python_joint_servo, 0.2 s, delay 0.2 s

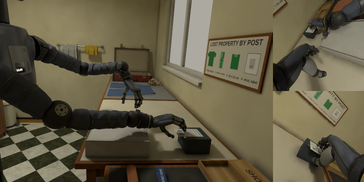R joints 50 -3 -54 40 -55 -33 98, 795 -9 79, 71 2 -71, 71 2 71, 45, tips 15 16 124, 21 77 125, 4 77 125, -13 78 122, -28 79 110. L joints 53 48 -52 93 76 -65 -2, 575 207 138, -12 -9 -99, -79 62 4, 78, tips 15 0 124, 21 -94 126, 4 -93 125, -12 -94 121, -27 -93 108. Torso joints 680. Base. Camera 556 -754 442, 5 97 -23, 100 -4 5
right.servo_j([0.873, -0.054, -0.950, 0.690, -0.952, -0.575, 1.716])
right.gripper.move(0.045)
right.move_thumb(0.015, 0.016, 0.124)
right.move_index(0.021, 0.077, 0.125)
right.move_middle(0.004, 0.077, 0.125)
right.move_ring(-0.013, 0.078, 0.122)
right.move_little(-0.028, 0.079, 0.110)
left.servo_j([0.924, 0.842, -0.906, 1.626, 1.323, -1.131, -0.031])
left.gripper.move(0.078)
left.move_thumb(0.015, 0.000, 0.124)
left.move_index(0.021, -0.094, 0.126)
left.move_middle(0.004, -0.093, 0.125)
left.move_ring(-0.012, -0.094, 0.121)
left.move_little(-0.027, -0.093, 0.108)
torso.move(0.680)
base.move(0.000, 0.000, 0.000)

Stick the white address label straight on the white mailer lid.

right.servo_j([0.925, -0.082, -1.013, 0.583, -0.968, -0.556, 1.819])
right.gripper.move(0.046)
right.move_ring(-0.013, 0.077, 0.122)
left.servo_j([0.923, 0.842, -0.907, 1.625, 1.323, -1.130, -0.032])
left.gripper.move(0.079)
left.move_ring(-0.012, -0.093, 0.122)
left.move_little(-0.028, -0.095, 0.107)
